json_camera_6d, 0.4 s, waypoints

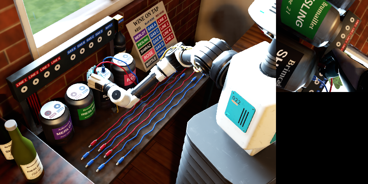R -202 -90 1435, -11 -64 76, -99 1 -13, 1, tips 14 39 123, 21 57 126, 3 53 125, -13 50 122, -28 50 110. Base. Camera 1187, 1 -69 -72
{"arm": {"position": [-0.202, -0.090, 1.435], "rotation": [-0.078, 0.769, 0.634, -0.991, 0.007, -0.131], "gripper": 0.001, "thumb": [0.014, 0.039, 0.123], "index": [0.021, 0.057, 0.126], "middle": [0.003, 0.053, 0.125], "ring": [-0.013, 0.050, 0.122], "little": [-0.028, 0.050, 0.110]}, "base": [0.000, 0.000, 0.000]}

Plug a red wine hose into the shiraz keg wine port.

{"arm": {"position": [-0.201, -0.080, 1.444], "rotation": [-0.130, 0.784, 0.607, -0.985, -0.033, -0.168], "gripper": 0.000, "thumb": [0.020, 0.073, 0.105], "index": [0.020, 0.033, 0.115], "middle": [0.005, 0.041, 0.120], "ring": [-0.012, 0.047, 0.122], "little": [-0.027, 0.049, 0.109]}, "base": [0.000, 0.000, 0.000]}
